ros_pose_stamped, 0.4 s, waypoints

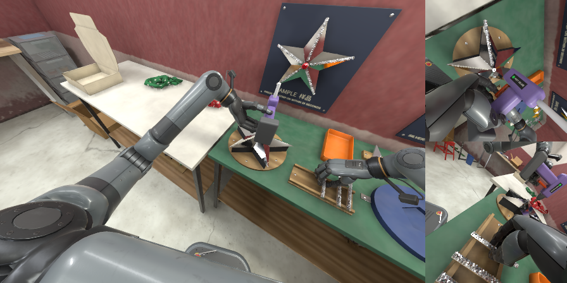R 450 -333 850, 0 1 -100, 32 95 1, 7, tips 17 35 124, 25 59 125, 6 59 124, -14 59 121. L 553 -74 1027, -16 -99 3, -7 4 100, 38, tips 17 -23 124, 27 -87 125, 6 -67 125, -14 -67 121. Base. Camera 127 19 1344, 65 15 -75, 23 -97 0
right_pose: {position: {x: 0.4503, y: -0.3333, z: 0.8505}, orientation: {x: -0.163, y: -0.987, z: -0.004, w: 0.001}}
right_gripper: {position: 0.0075}
right_thumb: {thumb_x: 0.0169, thumb_y: 0.0350, thumb_z: 0.1241}
right_index: {index_x: 0.0245, index_y: 0.0586, index_z: 0.1254}
right_middle: {middle_x: 0.0056, middle_y: 0.0593, middle_z: 0.1245}
right_ring: {ring_x: -0.0136, ring_y: 0.0591, ring_z: 0.1213}
left_pose: {position: {x: 0.5530, y: -0.0739, z: 1.0266}, orientation: {x: 0.692, y: -0.084, z: -0.029, w: 0.716}}
left_gripper: {position: 0.0379}
left_thumb: {thumb_x: 0.0168, thumb_y: -0.0225, thumb_z: 0.1240}
left_index: {index_x: 0.0272, index_y: -0.0869, index_z: 0.1247}
left_middle: {middle_x: 0.0056, middle_y: -0.0669, middle_z: 0.1255}
left_ring: {ring_x: -0.0144, ring_y: -0.0670, ring_z: 0.1211}
base: {forward: 0.0000, left: 0.0000, turn_left: 0.000}

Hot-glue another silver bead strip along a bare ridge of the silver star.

right_pose: {position: {x: 0.4503, y: -0.3345, z: 0.8724}, orientation: {x: -0.160, y: -0.987, z: -0.002, w: 0.005}}
right_gripper: {position: 0.0000}
right_thumb: {thumb_x: 0.0179, thumb_y: 0.0486, thumb_z: 0.1191}
right_index: {index_x: 0.0235, index_y: 0.0502, index_z: 0.1226}
right_middle: {middle_x: 0.0056, middle_y: 0.0573, middle_z: 0.1243}
right_ring: {ring_x: -0.0134, ring_y: 0.0538, ring_z: 0.1206}
left_pose: {position: {x: 0.5531, y: -0.0734, z: 1.0255}, orientation: {x: 0.691, y: -0.082, z: -0.030, w: 0.718}}
left_gripper: {position: 0.0218}
left_thumb: {thumb_x: 0.0177, thumb_y: -0.0366, thumb_z: 0.1211}
left_index: {index_x: 0.0291, index_y: -0.0792, index_z: 0.1250}
left_middle: {middle_x: 0.0056, middle_y: -0.0542, middle_z: 0.1206}
left_ring: {ring_x: -0.0144, ring_y: -0.0680, ring_z: 0.1211}
base: {forward: 0.0000, left: 0.0000, turn_left: -0.001}
